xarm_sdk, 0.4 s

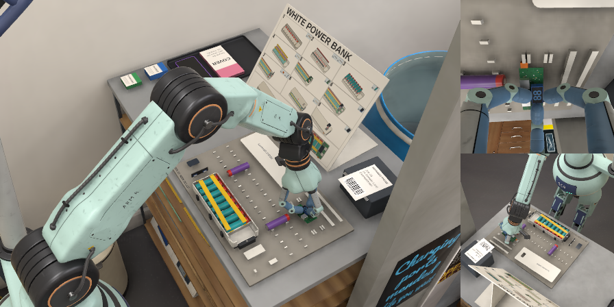R 556 14 34, 8 -32 -94, 88 -43 22, 15, tips 0 -17 133, 15 9 133, -11 6 133. Base. Camera 40 -531 1062, 32 59 -74, 88 -48 0
arm.set_servo_cartesian([556.3, 13.7, 34.4, 166.9, 14.2, 60.9])
arm.set_gripper_position(90)
arm.move_thumb(0.0, -16.7, 133.0)
arm.move_index(14.5, 8.6, 132.5)
arm.move_middle(-11.3, 6.5, 132.9)
base.move(0.0, 0.0, 0.0)

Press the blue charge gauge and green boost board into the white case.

arm.set_servo_cartesian([556.4, 13.7, 36.2, 166.9, 14.2, 60.9])
arm.set_gripper_position(4)
arm.move_thumb(0.0, -9.1, 128.2)
arm.move_index(5.4, -1.1, 124.5)
arm.move_middle(-6.5, 4.6, 130.2)
base.move(-0.2, -0.1, 0.0)
